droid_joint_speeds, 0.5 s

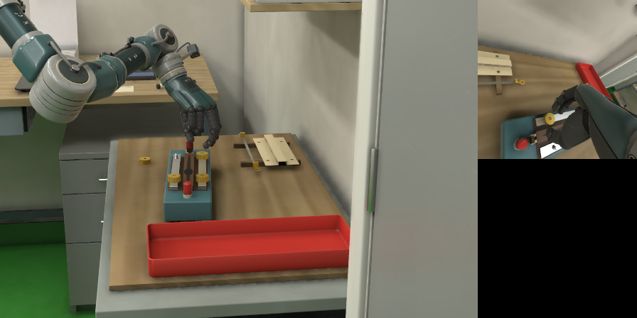R joints 40 36 -61 109 15 -103 97, 510 -145 107, 0 0 -100, 73 -68 0, 34, tips 15 22 124, 24 71 125, 6 72 126, -10 40 66, -21 39 59. Torso joints 791. Base. Camera 415 -1785 623, 10 94 -32, 99 -11 0

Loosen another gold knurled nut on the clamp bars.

[-0.02, -0.04, 0.02, -0.09, -0.03, -0.02, 0.08, 0.64, 0.000, 0.000, 0.000, 0.000, 0.000, 0.000, 0.000, 0.000, 0.000, 0.000, 0.000, 0.000, 0.000, 0.000, 0.000, 0.000, 0.000, 0.000, 0.000]
